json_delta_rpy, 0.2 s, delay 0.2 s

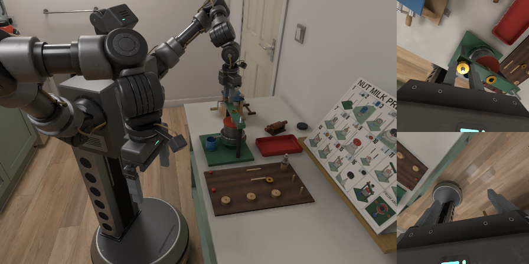R 422 -387 344, 0 0 -100, 0 -100 0, 110. L 412 289 215, -1 0 -100, 76 -65 0, 27. Base. Camera 686 -755 768, -31 77 -56, 93 36 -2

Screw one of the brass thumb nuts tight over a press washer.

{"left": {"position": {"x": -0.4, "y": 0.4, "z": -0.1}, "rotation": {"roll": -0.1, "pitch": -0.1, "yaw": -23.1}, "grip": 0.00}}
